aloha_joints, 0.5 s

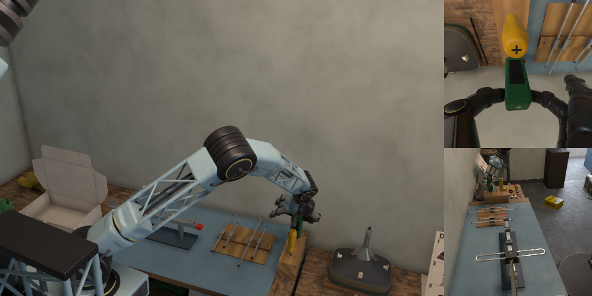R joints 56 49 30 89 7 27 -138, 800 -395 978, 50 15 -85, -9 99 12, 36, tips 0 -33 158, 30 99 175, 0 27 161, -30 95 176. Torso joints 538. Camera -643 -759 2048, 79 39 -47, 45 -89 2
[0.973, 0.848, 0.526, 1.559, 0.121, 0.479, -2.403, 0.24, 0.000, -0.033, 0.158, 0.030, 0.099, 0.175, 0.000, 0.027, 0.161, -0.030, 0.095, 0.176, 0.538]

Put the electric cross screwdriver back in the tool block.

[0.980, 0.850, 0.534, 1.563, 0.123, 0.470, -2.409, 0.25, 0.000, -0.034, 0.158, 0.030, 0.099, 0.175, 0.000, 0.027, 0.161, -0.030, 0.095, 0.176, 0.538]
